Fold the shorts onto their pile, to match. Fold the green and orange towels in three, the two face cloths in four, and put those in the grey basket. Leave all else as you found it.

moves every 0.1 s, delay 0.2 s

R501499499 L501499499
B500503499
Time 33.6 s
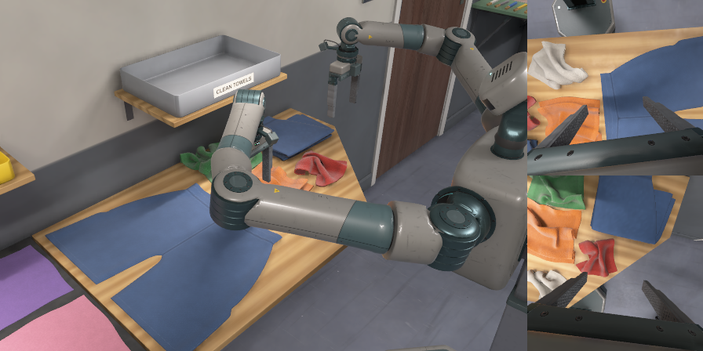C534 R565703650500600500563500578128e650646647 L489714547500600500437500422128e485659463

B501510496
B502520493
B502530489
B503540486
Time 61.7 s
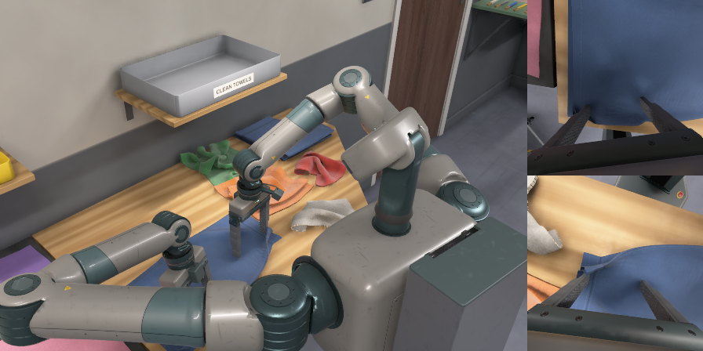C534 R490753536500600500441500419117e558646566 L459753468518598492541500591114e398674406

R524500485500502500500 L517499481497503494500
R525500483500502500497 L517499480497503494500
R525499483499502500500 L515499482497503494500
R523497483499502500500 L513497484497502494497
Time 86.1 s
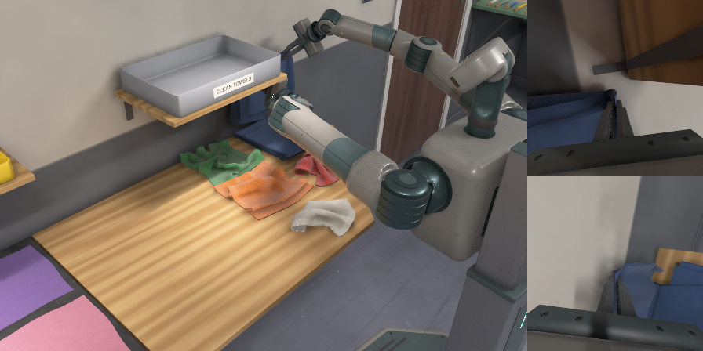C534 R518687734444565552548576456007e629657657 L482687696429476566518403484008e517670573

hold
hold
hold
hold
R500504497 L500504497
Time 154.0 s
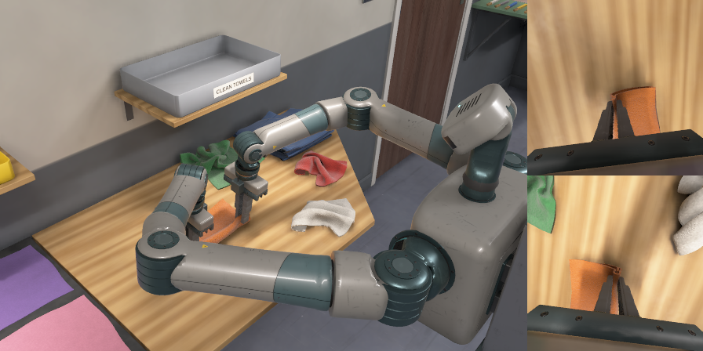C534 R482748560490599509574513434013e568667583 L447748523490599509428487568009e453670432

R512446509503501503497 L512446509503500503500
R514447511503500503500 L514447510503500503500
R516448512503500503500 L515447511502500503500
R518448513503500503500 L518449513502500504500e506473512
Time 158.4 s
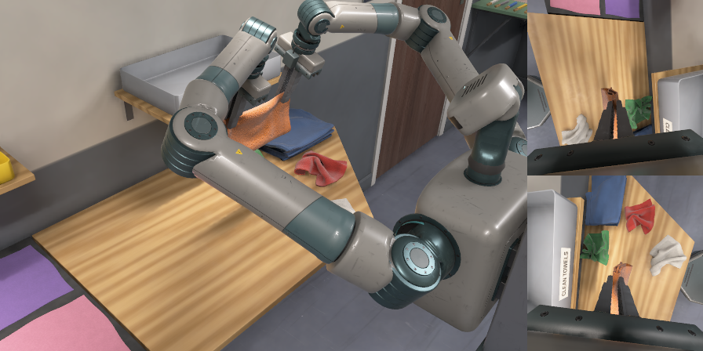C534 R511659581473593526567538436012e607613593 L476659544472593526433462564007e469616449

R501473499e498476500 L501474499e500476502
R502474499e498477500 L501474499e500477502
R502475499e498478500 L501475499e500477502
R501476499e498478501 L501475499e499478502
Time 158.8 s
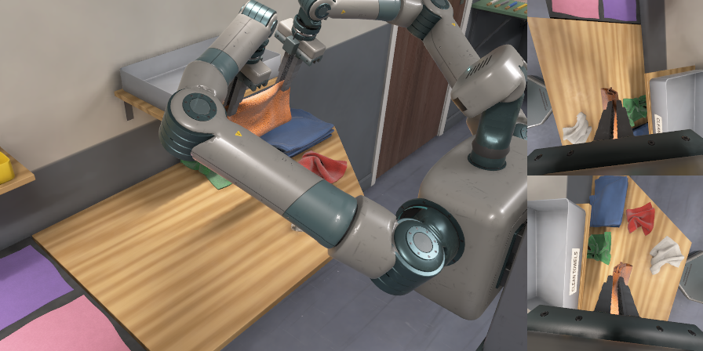C534 R511650581473593526567538436012e607604593 L476650544472593526433462564007e469607449

R501475499e497477501 L501474499e499476502
R501472499e497475500 L501472499e500475502
R501473499e498476500 L501473499e500475502
R501473499e498476500 L501474499e500476502
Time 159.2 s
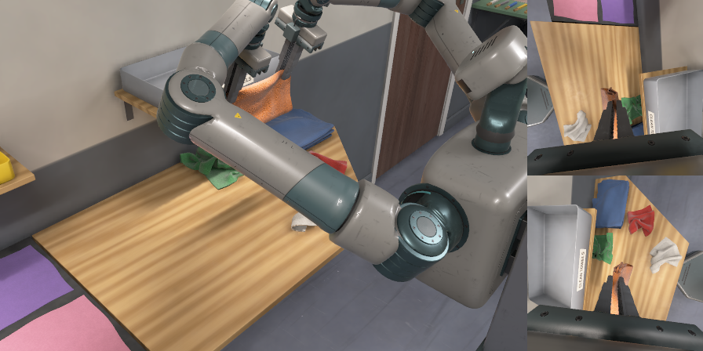C534 R511642581473593526567538436012e607596593 L476641544472593526433462564007e469599449

R501474499e498476500 L501474499e500476503
R501474499e498476500 L501474499e499476503
R501473499e498475500 L501473499e500476503
R501474499e498476500 L501474499e499476503
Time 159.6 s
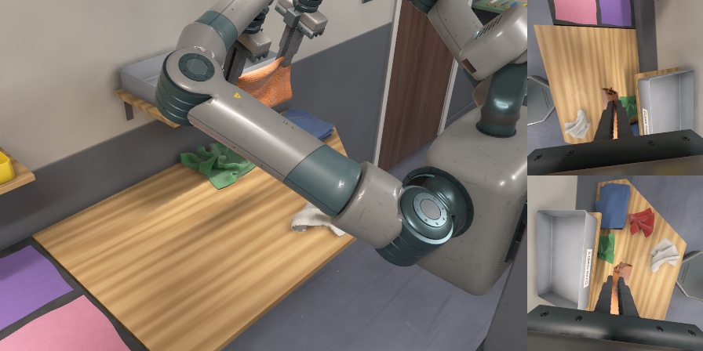C534 R511633581473593526567538436012e607587593 L476633544472593526433462564007e469590449

R501476499e498477501 L501476499e499477502
R501480499e498480502 L501480499e498479502
R501487500e498487502 L501487499e498486502
R501493500
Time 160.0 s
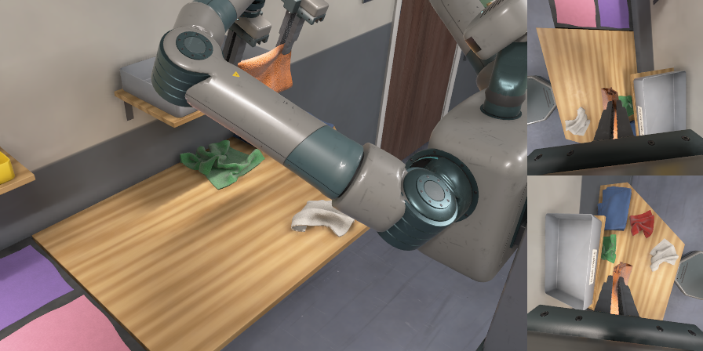C534 R511624581473593526567538436012e607578593 L476624544472593526433462563007e469581449

hold
hold
hold
L501497499
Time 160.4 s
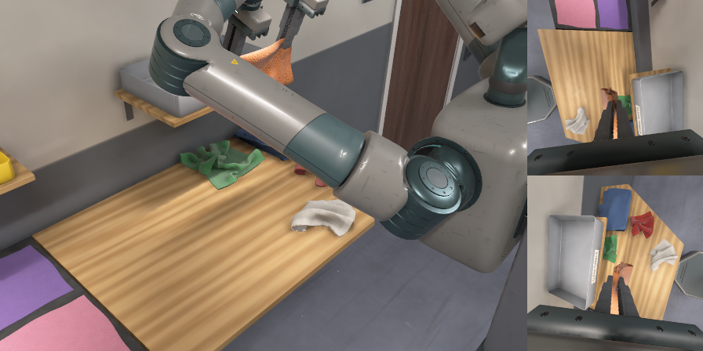C534 R511621582473593526567538436012e607575594 L476621544472593526433462563007e468578448

hold
hold
hold
hold
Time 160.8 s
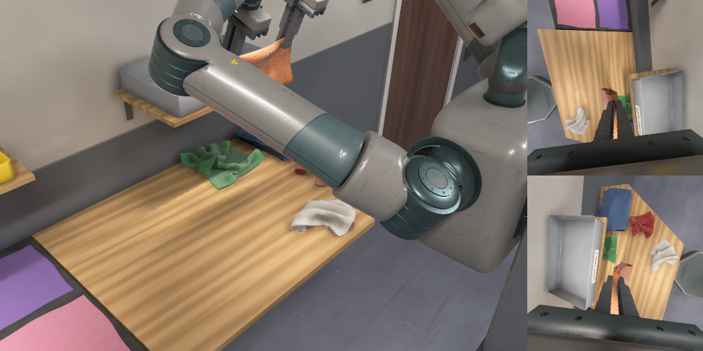C534 R511621582473593526567538436012e607575594 L476621544472593526433462563007e468577448

B507499500
B518498501
B530497501
B538497501
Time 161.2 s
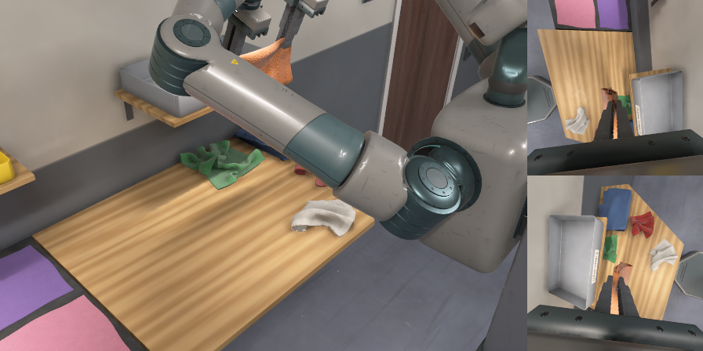C534 R511621582472593526567538436012e607575594 L476621545472593526433462563007e468578449

B541497501
B539497502
B531497502
B519498501
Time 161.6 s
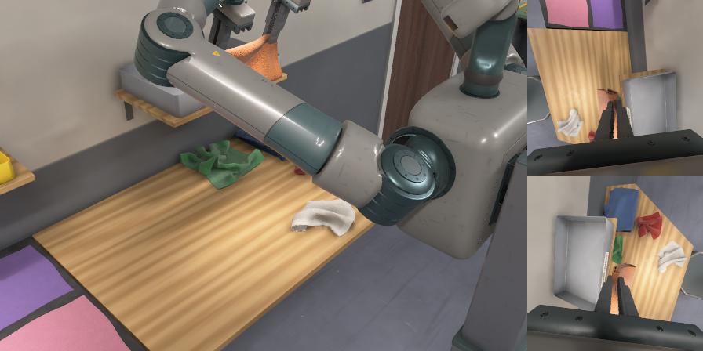C534 R500622593473593526568537436012e597575605 L466622556472593526432462563007e458578460

hold
R506496495 L506496495
hold
hold
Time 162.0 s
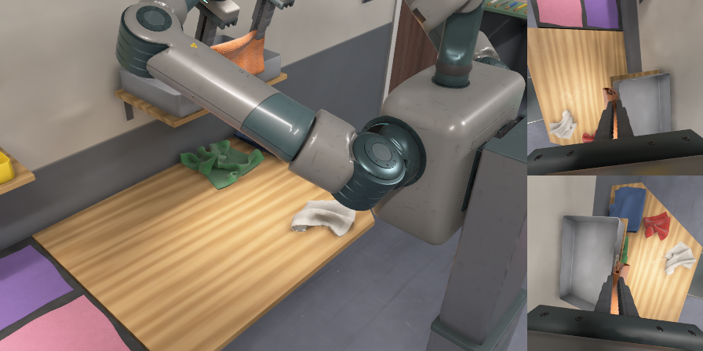C534 R493621600473593525568537437012e591574612 L459621562472593525432463563007e452577465

hold
hold
hold
hold
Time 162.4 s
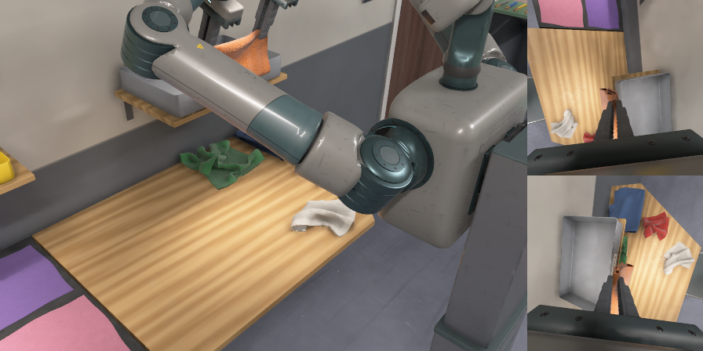C534 R495621598472593526568538437012e591575611 L461621561472593526432462563007e453578465

hold
hold
hold
hold
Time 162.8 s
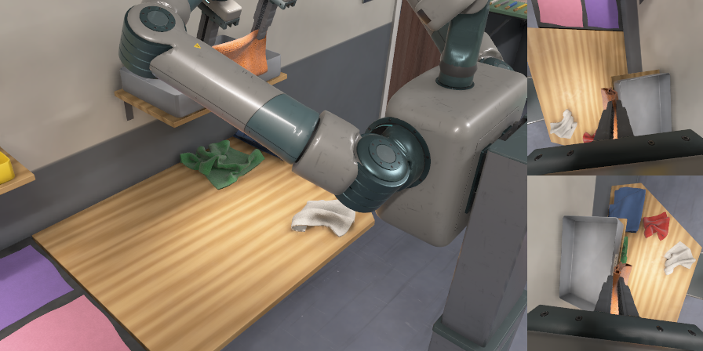C534 R494621599472593526568538437012e591575612 L460621561472593526432462563007e453577465

hold
hold
L502498498
hold
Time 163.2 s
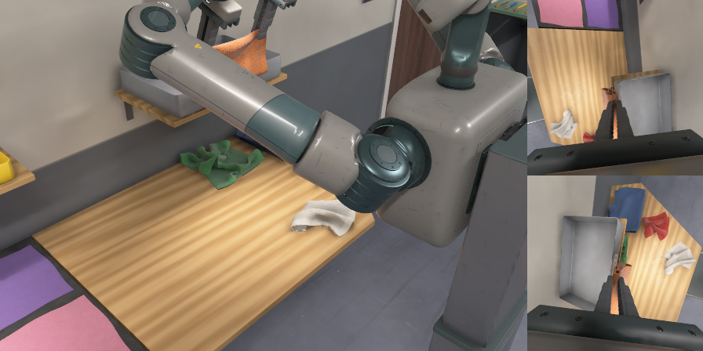C534 R494621599472593526568538437012e591575612 L460621561472593526432462563007e453577465

hold
hold
hold
hold
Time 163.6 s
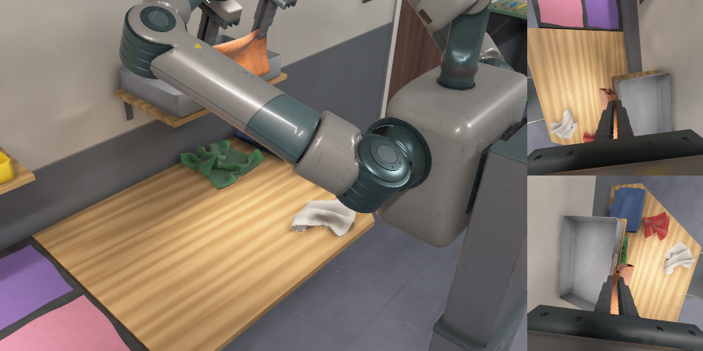C534 R494621598472593526568538437012e591575612 L460621561472593526432462563007e453577465

hold
R497495503501500501500 L497496504501500501500
R492492509502500502500 L491492510502500503500
R483488518504500504500 L482489518504500504500
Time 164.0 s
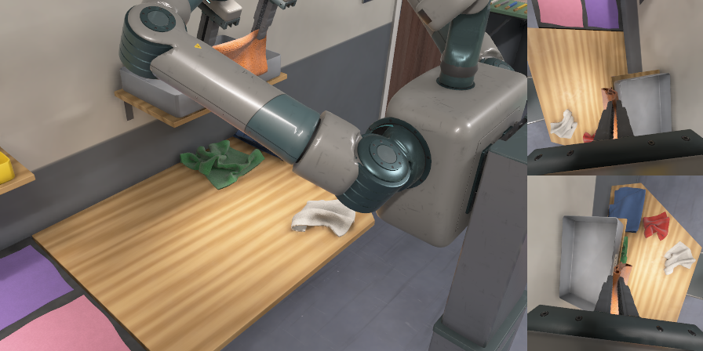C534 R494621599472593526568538437012e591575612 L460621561472593526432462563007e453577465

R476488524505500505500 L475488525505500505500
R471489528505500506500 L470489529506500506500
R469492529505500506500 L469491530506500507500
R469494530505500506500 L468494530505500507500e504504517
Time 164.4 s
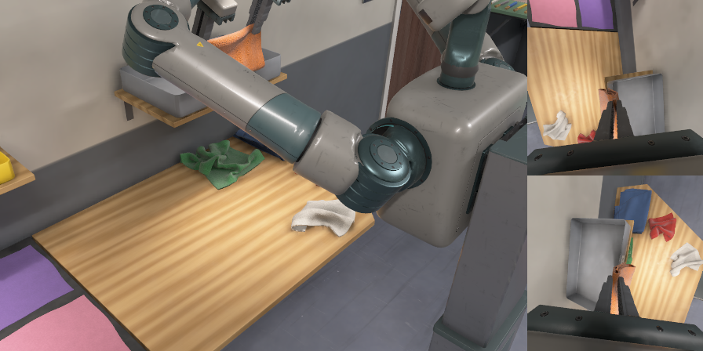C534 R490618604469591529566542438012e589575611 L455618567469591529434458562007e453578468

R468496530506500506500 L468497529505500506500e504505518
R468499529505500506500 L468499529505500506500
R467502528505500506497 L467502529505500505500
R467503529504500505500 L466503529505500505500
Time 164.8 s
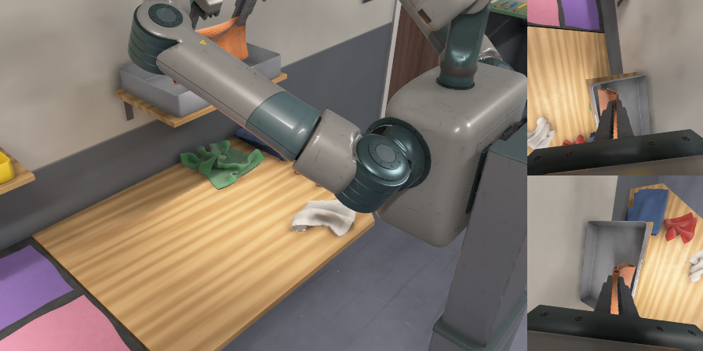C534 R479616615464587534564549441012e585576610 L444616578464587534437450559007e455578473

R467504529505500505500 L466504529505500505500
R467505529505500505500 L467505528505500505500
R468506528505500505500 L468506528505500506500
R469508528504500505500 L468508527504500506500e506514525
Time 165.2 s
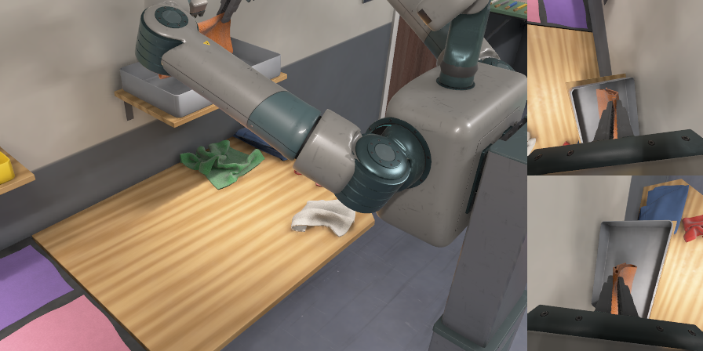C534 R468618625459583538561555443011e578580608 L433617588460583538439445557007e456582480

R469512527504500504500 L469512527504500505500e507515526
R470516526504500504500 L469516526504500504500e507516527
R471521525503500504500 L471521525504500504500
R473524523503500504500 L473524523
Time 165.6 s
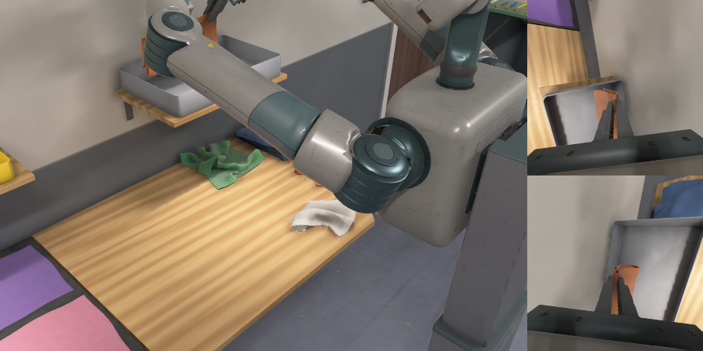C534 R457621635455579541558561446011e570585606 L422620598455579541442439554007e458586487

R477528520503500503497 L477528520503500504500
R486532513 L486532513
R497536504 L496537503
R509537493499500500500 L508536492500500500500
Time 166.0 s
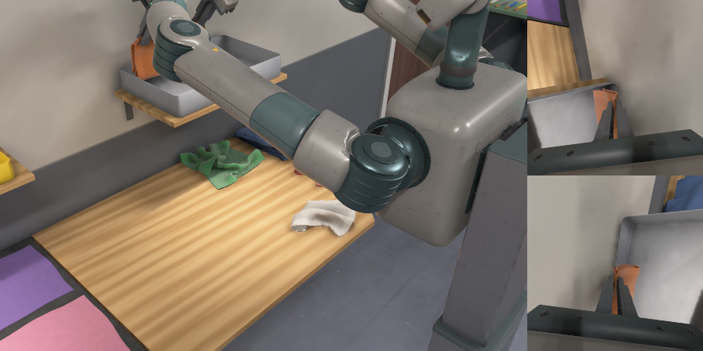C534 R447629644453576544556564448008e563592604 L413629607453577544444436552007e460593494

R517535485498500498500 L517535485498500497500
R523533480496500496500 L524532480496500495500
R526531477495500494500 L526531478495500494500e491510488
R527530477494500494500 L526530477495500494500e492507489
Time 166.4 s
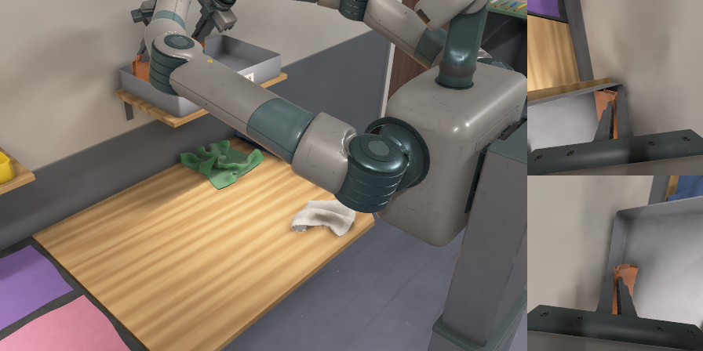C534 R447642644453576544556565448009e565598607 L413641607453576544444435552007e456599492

R527530476494500493500e508505507 L526530476494500494500
R527530477494500493500e507507507 L527530476494500493500
R526528477494500493500e506507506 L527528477494500493500
R524524480495500494500 L524524479495500494500
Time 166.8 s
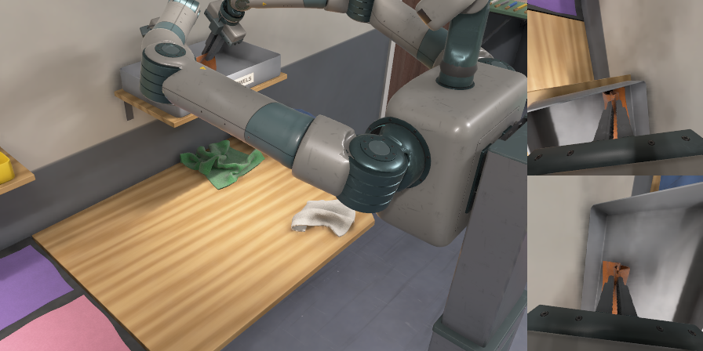C534 R456652636458582539560558444008e570600612 L421652599458582539440442556007e453602487

R520519483495500495500 L520519482496500495500
R515513487496500496500 L515513487497500496500
R511508490 L511508490497500497500
R507504494499500498500
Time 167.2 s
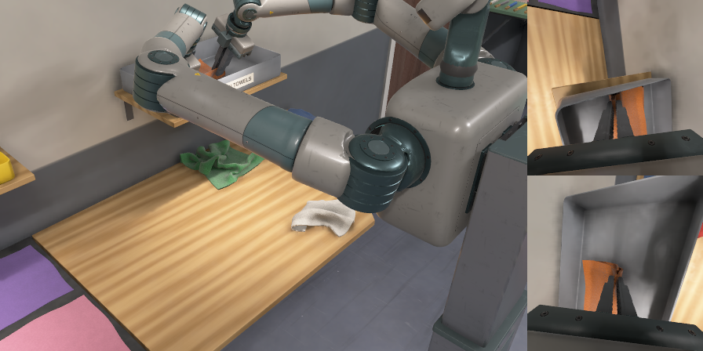C534 R463661629463587534563550441008e573602614 L429661592463586534437450559007e450604483

L504501497
L502500498499500499500
hold
hold
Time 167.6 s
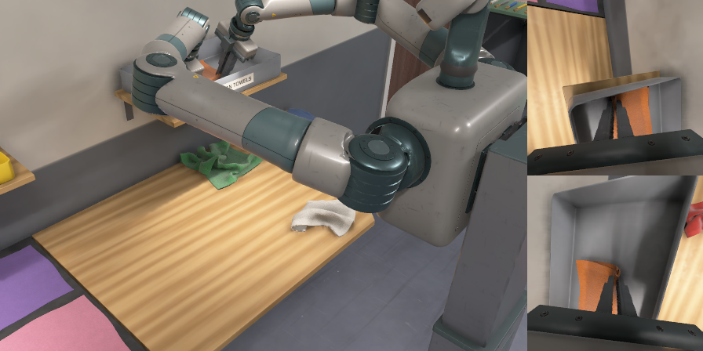C534 R466663627465588532564548440009e574602615 L431663590465588532436452560007e450604483

hold
R503499498499500500510 L503499498500500500512
R505498496499500500523 L504498496500500500525
R507497494 L506497494
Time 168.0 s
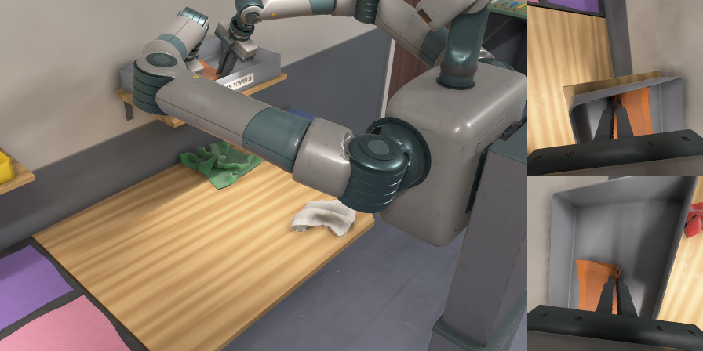C534 R466663627465588532565547440009e574602615 L431663590466588532435453560007e450605483

R508494493500500500508 L508494493500500500507
R508492492 L509492493
R508488492 L509488493
R507483494 L507483494
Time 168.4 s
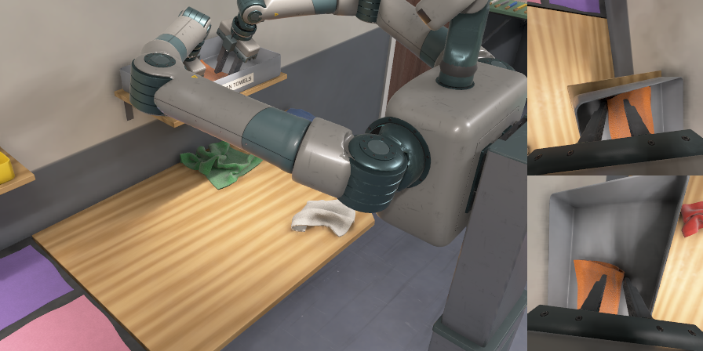C534 R467663625465588532565547440040e575602615 L433663588466588532435453560039e449604481

R506476495 L506476495
R508466494 L508466493
R513457490 L512457489e504478494
R521455484 L519455482e503475488
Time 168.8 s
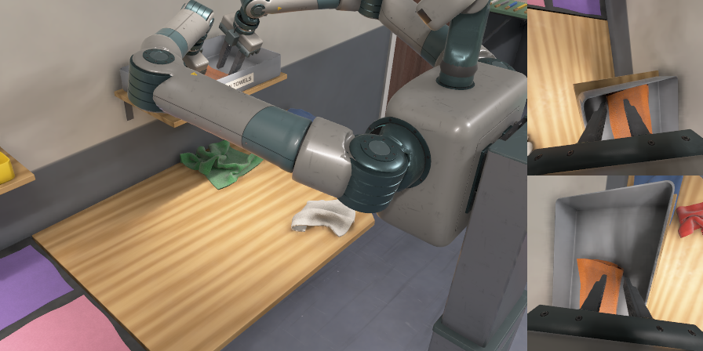C534 R469657623466588532565547440040e577599615 L435657586466588532435453560039e449601480

R527458480 L524458476e502475485
R528468480 L524467475
R524477483 L519477479
R515488490 L511488487
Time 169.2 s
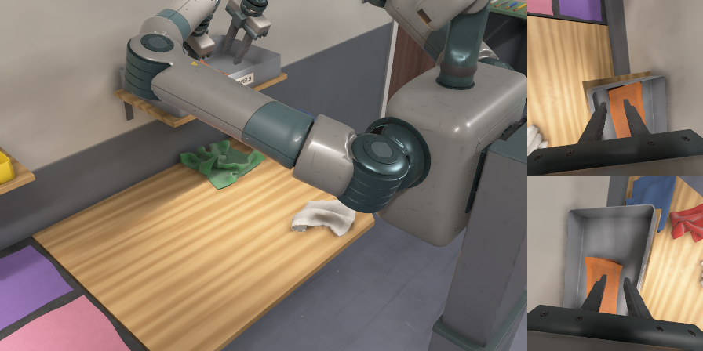C534 R476643618465588532565547440040e581591615 L441643580466588532436453560039e450593476

R507495495 L505496494
hold
L501499499
hold
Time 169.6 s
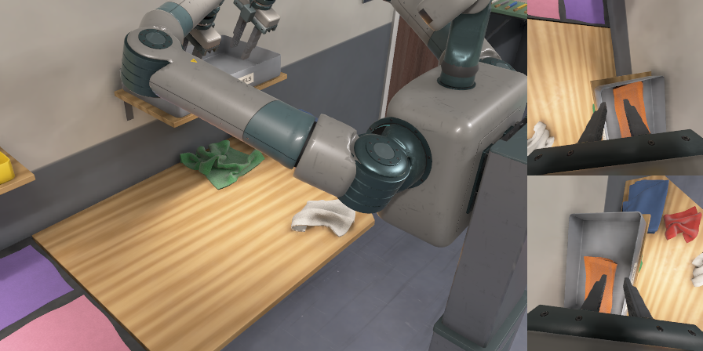C534 R481639615465588532565547440040e586587616 L444639576466588532435453560039e449589472

hold
hold
hold
R501499499 L501499499
